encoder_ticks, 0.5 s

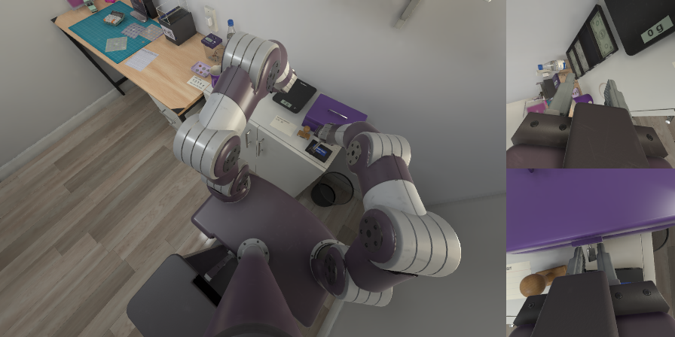R joints -31 28 61 56 -74 12 98, 542 44 38, 55 8 -83, 7 -100 -5, 22. L joints 9 -4 64 79 -101 25 33, 539 358 205, 59 51 -63, -48 -41 -78, 50. Torso joints 694. Camera -13 37 744, 28 22 -93, 62 -78 0
1698,2363,2742,2688,1201,2190,3167,22,2149,2004,2771,2945,895,2332,2429,50,694

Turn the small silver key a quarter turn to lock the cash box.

1685,2377,2720,2694,1235,2222,3129,0,2150,2004,2769,2946,897,2331,2426,50,694
